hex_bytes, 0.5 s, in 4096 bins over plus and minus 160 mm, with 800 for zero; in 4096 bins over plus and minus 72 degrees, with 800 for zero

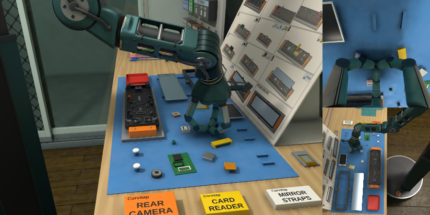R 119 365 650, 0 100 0, -45 0 -89, 11, tips 0 -14 136, 11 7 136, -12 7 136. Base. Camera 370, -1 41 91, 100 2 0

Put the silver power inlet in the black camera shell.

7FE80575A800800800FFF80080F7F47E47EC7E881C7F27EA800800800
